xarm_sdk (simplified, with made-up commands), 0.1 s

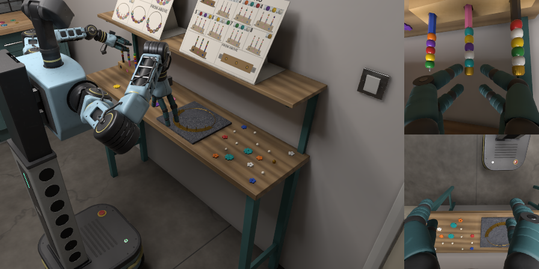R 249 -349 1072, 0 0 -100, 0 100 0, 112, tips 19 -66 131, 19 66 131, -19 66 131, -19 -66 131. L 633 490 971, 84 -22 -49, 25 97 0, 25, tips 18 20 131, 19 -21 131, -19 -21 131, -19 20 131. Base. Camera -330 -1190 1706, 55 60 -58, 74 -67 1
right.set_servo_cartesian([249.5, -349.4, 1072.0, 179.8, -0.2, 179.9])
right.set_gripper_position(850)
right.move_thumb(18.5, -65.9, 131.1)
right.move_index(18.6, 65.7, 131.2)
right.move_middle(-18.6, 65.7, 131.2)
right.move_ring(-18.6, -65.8, 131.2)
left.set_servo_cartesian([633.4, 489.8, 970.6, 179.5, 60.7, 164.8])
left.set_gripper_position(188)
left.move_thumb(18.4, 20.4, 131.1)
left.move_index(18.6, -20.5, 130.8)
left.move_middle(-18.6, -20.7, 131.0)
left.move_ring(-18.6, 20.4, 130.7)
base.move(0.0, 0.0, 0.0)

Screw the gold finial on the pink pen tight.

right.set_servo_cartesian([250.7, -349.8, 1071.6, 179.8, -0.2, 179.9])
right.move_ring(-18.6, -65.7, 131.2)
left.set_servo_cartesian([634.3, 486.3, 972.8, 179.6, 61.8, 178.9])
left.set_gripper_position(191)
left.move_thumb(18.4, 20.1, 131.1)
left.move_index(18.6, -21.4, 130.1)
left.move_middle(-18.6, -20.2, 131.0)
left.move_ring(-18.6, 20.2, 130.8)
